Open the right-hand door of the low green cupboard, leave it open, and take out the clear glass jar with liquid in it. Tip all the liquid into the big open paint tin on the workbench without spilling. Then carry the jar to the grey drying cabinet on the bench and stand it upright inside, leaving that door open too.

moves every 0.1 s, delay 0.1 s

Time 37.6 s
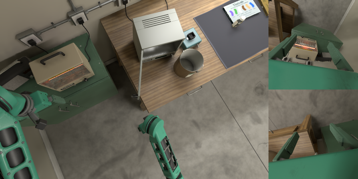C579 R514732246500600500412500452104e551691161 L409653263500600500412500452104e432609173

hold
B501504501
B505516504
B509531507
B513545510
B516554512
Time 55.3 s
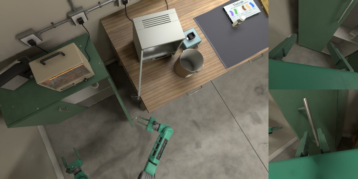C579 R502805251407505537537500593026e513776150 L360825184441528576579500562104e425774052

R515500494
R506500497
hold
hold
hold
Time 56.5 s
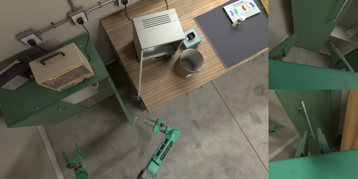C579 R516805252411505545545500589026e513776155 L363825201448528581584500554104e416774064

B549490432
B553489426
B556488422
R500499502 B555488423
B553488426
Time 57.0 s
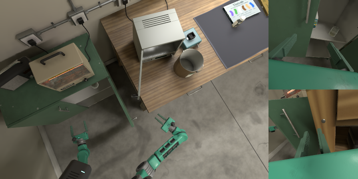C579 R541805261426505567567500574026e513776167 L380825251470528591595500531104e395774105

B549490432
B542492442
B534493452
B524495465
B515497479
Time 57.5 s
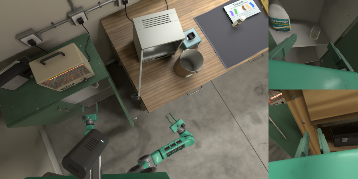C579 R562805263440505580580500560026e516776176 L402825286489528596599500511104e388774139

hold
hold
hold
hold
hold
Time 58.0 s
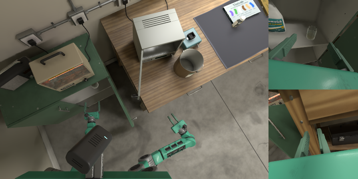C579 R563805262441505581581500559026e516776177 L403825287490528596600500510104e387774140

hold
hold
hold
L499508510500499500500
L499518521
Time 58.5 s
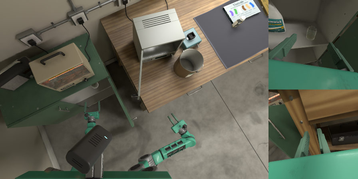C579 R563805262441505581581500559026e516776177 L403826288490528596599500510104e388774142

L498527534500498500500
L497532539500497500500
L497534541500497500500
L497534539500498500500
L498528531500498500500
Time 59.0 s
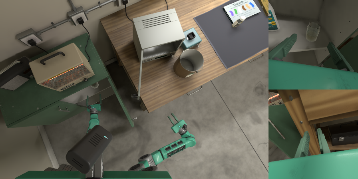C579 R563805263441505581581500559026e516776177 L402842307486527595599500514104e394782164

L498520522
L499511511
hold
hold
hold
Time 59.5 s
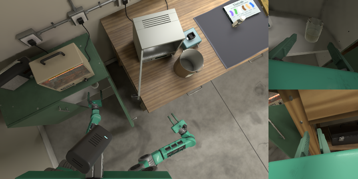C579 R563805262441505581581500559026e516776177 L401847313485527595599500515104e396782173

L498504511
L496508522
L493510534
L492511538
L493509537
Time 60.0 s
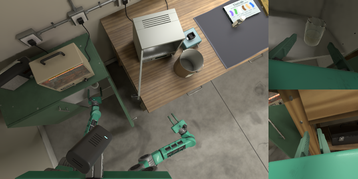C579 R563805263441505581581500559026e516776177 L399851325485527595599500515104e398782187

L494506533
L495504527
L496503522
L498502512
L499501504
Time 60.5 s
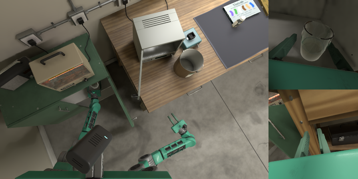C579 R563805263441505581581500559026e516776177 L397853338485527595599500515104e399778203

L500501499
L500501499499500500460
L500500500500500500460
L500500500500500500460
L500500500
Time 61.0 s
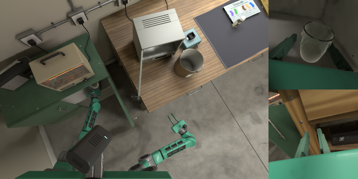C579 R563805263441505581581500559026e516776177 L397853338485527595599500515104e399778203

hold
hold
L500500500500500500460
hold
L500500500
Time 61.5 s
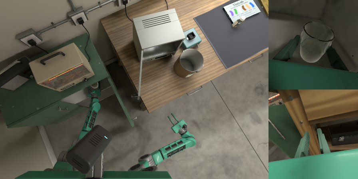C579 R563805263441505581581500559026e516776177 L397853338485528595599500515073e399778203

hold
hold
hold
hold
hold
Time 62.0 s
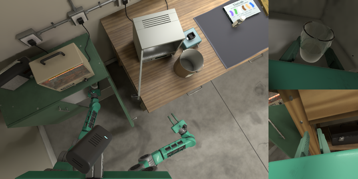C579 R563805263441505581581500559026e516776177 L397853338485528595599500515067e399778203

L500491494
L502481486
L505475474
L507474463
L509474456
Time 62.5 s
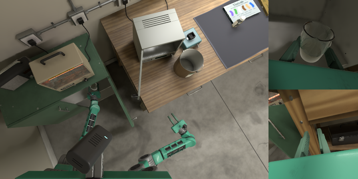C579 R563805263441505581581500559026e516776177 L398845328485528595599500515067e397782185

L511472455501499500500
L514466459501498500500
L517460466501498500500
L520456473501498500500
L522453478501497500500
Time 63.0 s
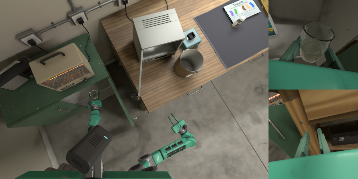C579 R563805262441505581581500559026e516776177 L406827308483528594598500518067e392781161

L523452480500497500500
L524453480500497500500
L523453479500496500500
L523453479501496500500
L524452480501497500500
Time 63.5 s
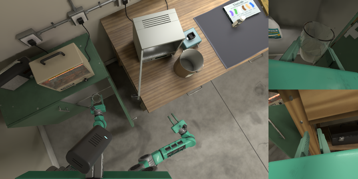C579 R563805262441505581581500559026e516776177 L418803296477528593597500523067e385779156

L523453480501497500500
L523452480501496500500
L523453479500496500500
L524452479500496500500
L524452479501496500500
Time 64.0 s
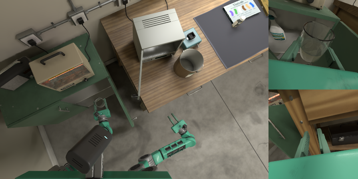C579 R563805263441505581581500559026e516776177 L430780285473528592596500529067e382780161

L523452480501496500500
L523452480501496500500
L523452479500496500500
L524452479500496500500
L524452479501496500500
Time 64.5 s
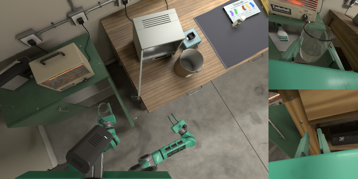C579 R563805263441505581581500559026e516776177 L441756274467528590594501534067e391782172

L524453479501496500500
L522456480
L519461483500497499500
L514470487501497499500
L510478491
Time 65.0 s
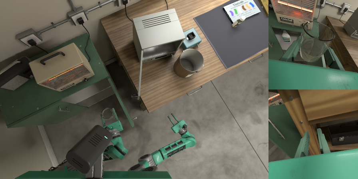C579 R563805263441505581581500559026e516776177 L452736264463528589592500538067e408780181

L505488495
L502495498500499500500
L500499500
hold
hold
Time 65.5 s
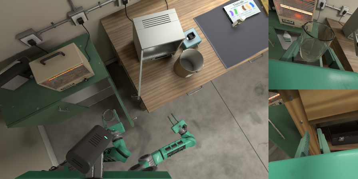C579 R563805263441505581581500559026e516776177 L453733263462528588592500539067e412779182

B499496502
B498489505
B496480508
B494471511
B493463514
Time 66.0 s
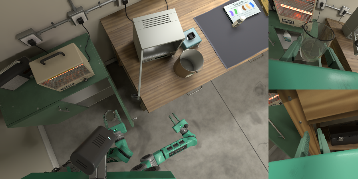C579 R568805263440505580580500560026e523776176 L458733262460528587591500541067e419779179

B492457516
B491451519
B490445522
B489439524
B489435525
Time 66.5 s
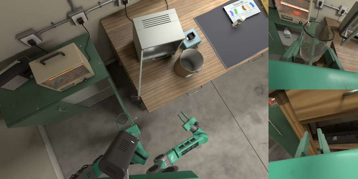C579 R588805267434505575575500566026e549776177 L479733257454528584588500548067e445779172

B488431527
B488429528
B487427528
B488427528
B488428528
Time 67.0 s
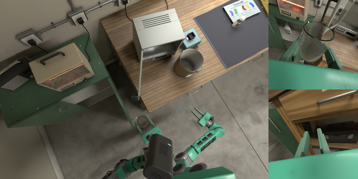C579 R616805274427505568568500573026e586776181 L508733254446528579583500556067e483779166

B488429528
B488432527
B488436525
B489440523
B490445521
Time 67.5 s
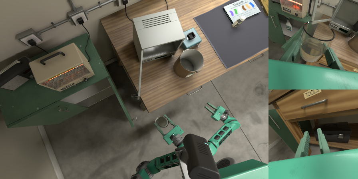C579 R641805284421505561561500579026e620776188 L535733253439528574577500564067e519779164

B491450519
B492457517
B494465514
B495473511
B496481507
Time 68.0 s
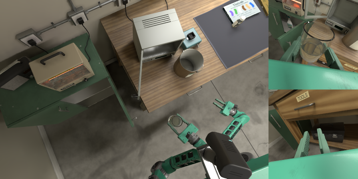C579 R656805291417505556556500583026e640776194 L552733254435528570573500568067e540779164

B498489504
hold
hold
hold
hold
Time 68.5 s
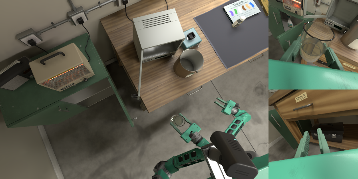C579 R657805292417505556556500583026e643776195 L554733254434528570573500569067e543779164

hold
hold
hold
L500495511
L500490523499501501500
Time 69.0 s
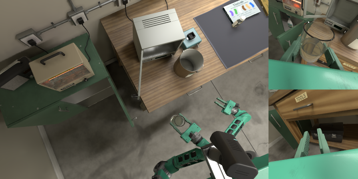C579 R657805292417505556556500583026e643776195 L554733256434528570573500569067e544779165

L499485536499502502500
L499482544499503502500
L499479550499503502500
L500478553499503502500
L500477555499503502500
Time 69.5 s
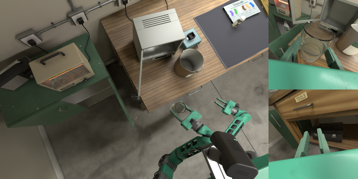C579 R657805292417505556556500583026e643776195 L553724278435528571575504566067e553772181

L500477555498503502500
L499477554498503503500
L499477554499504503500
L500478555499504502500
L500478554499503502500
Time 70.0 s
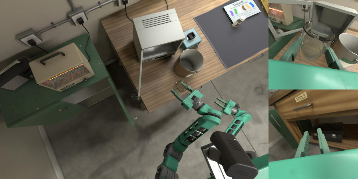C579 R657805292417505556556500583026e643776195 L553713306437528573577510563067e558759200

L500479551499503502500
L500481544499503502500
L500485534499503501500
L500490524
L501495513500502501500
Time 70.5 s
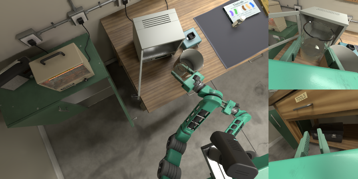C579 R657805292417505556556500583026e643776195 L553704327439528574579513560067e559746213

hold
L500499500
L500499500
hold
hold
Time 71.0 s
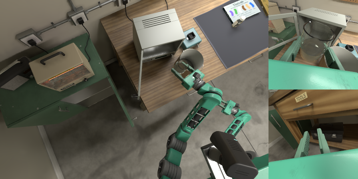C579 R657805292417505556556500583026e643776195 L553704328440527575580513559067e559745213

L500499500
L500499501
hold
hold
hold
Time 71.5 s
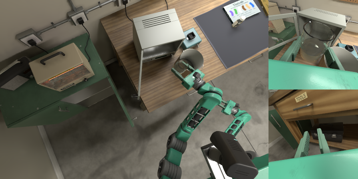C579 R657805292417505556556500583026e643776195 L553704328440527575580513559067e559745214

L504500503497501503500
L508500508494502507500
L513500513492504511500
L516500515491505512500
L517501515489506514500
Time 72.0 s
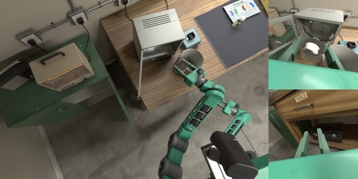C579 R657805292417505556556500583026e643776195 L557704333439528575579530553067e562741216

L516502514489506514500
L514504513488506514500
L512505511489506514500
L511505510489506514500
L510506508489505514500
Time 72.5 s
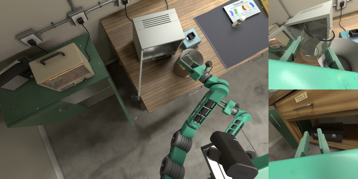C579 R657805292417505556556500583026e643776195 L564707339440528575572559536067e564735218

L507504506490505513500
L504503504490505513500
L503503503490505512500
L502502503491504512500
L502501503491504511500
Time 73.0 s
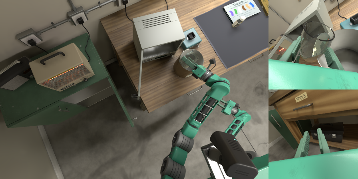C579 R657805292417505556556500583026e643776195 L567708341440528575559579518067e565733219

L502501502491504511500
L501499502492504511500
L501500502492504510500
L501499502492504510500
L501499501492504510500
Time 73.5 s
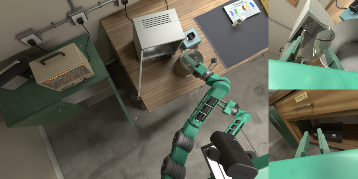C579 R657805292417505556556500583026e643776195 L567709342440528575543590501067e565732219

L501499501492504510500
L501499502492504510500
L500497502492504510500
L500497502492503510500
L501497502492503510500
